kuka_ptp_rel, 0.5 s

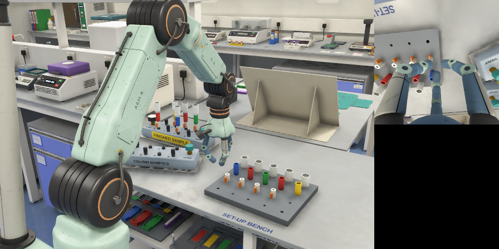R joints -3 25 99 0 48 -49, 490 30 100, 0 1 -100, 61 79 0, 20, tips 0 -18 146, 16 9 146, -15 9 146. Torso joints 270. Base. Camera -403 -520 635, 74 56 -37, 59 -81 -4

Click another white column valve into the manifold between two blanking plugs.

PTP_REL {A1 7.57, A2 3.05, A3 -1.35, A4 1.58, A5 -1.84, A6 -4.56}
GRIP(20.2)
